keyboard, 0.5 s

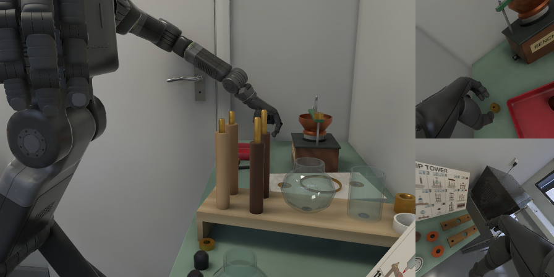R -111 28 279, 0 100 0, 36 0 -93, 96, tips 15 -12 123, 21 106 124, 4 106 125, -13 107 122, -28 104 102. L 205 325 1240, 5 100 3, -100 5 1, 33, tips 16 -23 124, 24 -71 125, 6 -71 126, -10 -40 66, -21 -39 60. Base. Camera 377, -1 26 96, 100 3 0

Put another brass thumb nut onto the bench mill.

L> d1 f3 q1 x1
